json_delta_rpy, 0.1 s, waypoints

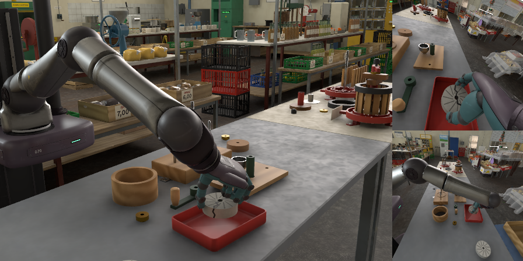R 694 73 65, -29 16 -94, 48 88 0, 68, tips 15 6 124, 24 89 125, 6 90 125, -10 42 56, -22 42 51. Base. Camera 1155 -554 446, -62 74 -28, 77 64 -1

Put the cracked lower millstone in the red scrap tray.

{"arm": {"position": {"x": 0.1, "y": 0.3, "z": 0.2}, "rotation": {"roll": 0.0, "pitch": -0.1, "yaw": -0.1}, "grip": 0.56, "thumb": {"thumb_x": 1.1, "thumb_y": 18.0, "thumb_z": -1.0}, "index": {"index_x": -0.7, "index_y": -8.2, "index_z": 0.1}, "middle": {"middle_x": 0.0, "middle_y": -9.3, "middle_z": -1.0}, "ring": {"ring_x": 0.3, "ring_y": -0.1, "ring_z": 0.1}, "little": {"little_x": 0.9, "little_y": -1.3, "little_z": 1.2}}, "base": {"forward": 0.2, "left": 0.3, "turn_left": 0.0}}
